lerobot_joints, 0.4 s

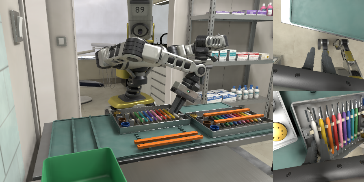R joints 105 1 -113 81 -73 101 -94, 415 -54 34, -11 -49 -86, -18 -85 50, 9. L joints 117 58 -98 130 -70 92 -121, 316 197 117, 0 0 -100, -21 -98 0, 19. Torso joints 390. Base. Camera 1096 -644 370, -83 49 -27, 50 86 0
{"right_j1.pos": 104.8, "right_j2.pos": 1.1, "right_j3.pos": -112.7, "right_j4.pos": 80.7, "right_j5.pos": -73.1, "right_j6.pos": 101.2, "right_j7.pos": -94.4, "right_grip.pos": 8, "left_j1.pos": 116.6, "left_j2.pos": 57.8, "left_j3.pos": -98.2, "left_j4.pos": 130.2, "left_j5.pos": -70.0, "left_j6.pos": 92.1, "left_j7.pos": -120.6, "left_grip.pos": 18, "t1.pos": 389.8, "forward.pos": 0.0, "left.pos": 0.0, "turn_left.pos": 0.0}

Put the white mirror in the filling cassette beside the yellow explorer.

{"right_j1.pos": 104.6, "right_j2.pos": 1.0, "right_j3.pos": -112.8, "right_j4.pos": 79.7, "right_j5.pos": -73.4, "right_j6.pos": 101.3, "right_j7.pos": -95.2, "right_grip.pos": 0, "left_j1.pos": 116.6, "left_j2.pos": 57.9, "left_j3.pos": -98.2, "left_j4.pos": 130.2, "left_j5.pos": -70.0, "left_j6.pos": 92.1, "left_j7.pos": -120.6, "left_grip.pos": 18, "t1.pos": 389.8, "forward.pos": 0.0, "left.pos": 0.0, "turn_left.pos": 0.0}
